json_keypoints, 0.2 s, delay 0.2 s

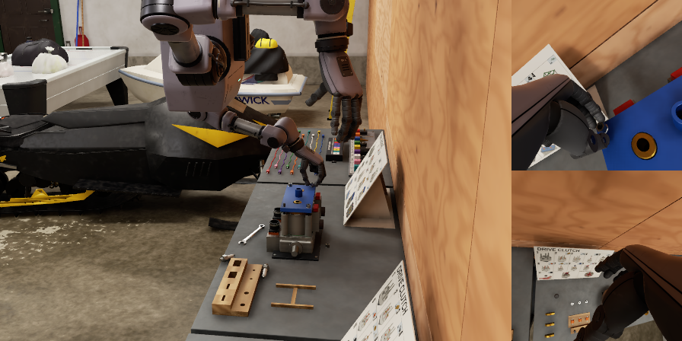R 376 -456 1451, -40 23 -89, 71 -54 -46, 96, tips 15 -12 123, 26 105 124, 5 106 125, -16 106 122, -40 102 103. L 277 377 993, -1 0 -100, -100 -5 1, 15, tips 15 -32 124, 22 -62 125, 5 -62 125, -11 -41 62, -27 -39 56. Base. Camera 432 -1629 1753, -17 93 -33, 99 17 -2
{"right": {"points": [424.0, -483.5, 1558.0, 335.3, -424.4, 1478.0, 417.4, -486.7, 1424.9], "thumb": [15.1, -12.1, 123.1], "index": [25.9, 105.4, 124.4], "middle": [5.0, 106.3, 125.3], "ring": [-16.1, 106.2, 121.7], "little": [-39.7, 102.0, 103.2]}, "left": {"points": [278.3, 377.2, 1112.8, 259.6, 375.7, 993.0, 294.9, 377.6, 992.6], "thumb": [15.0, -31.8, 124.4], "index": [21.8, -62.3, 125.4], "middle": [5.0, -62.1, 125.2], "ring": [-11.5, -41.2, 61.8], "little": [-27.5, -39.2, 55.7]}, "base": [0.0, 0.0, 0.000]}

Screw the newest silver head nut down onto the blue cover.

{"right": {"points": [424.3, -483.8, 1558.2, 335.5, -424.8, 1478.2, 417.7, -487.2, 1425.1], "thumb": [15.0, -12.0, 123.1]}, "left": {"points": [278.8, 376.4, 1112.7, 268.5, 361.4, 992.7, 288.7, 391.4, 992.7], "thumb": [15.0, -30.8, 124.4], "index": [21.6, -62.9, 125.2], "middle": [5.0, -62.0, 125.2], "ring": [-11.5, -40.4, 65.0], "little": [-27.4, -38.2, 58.8]}}
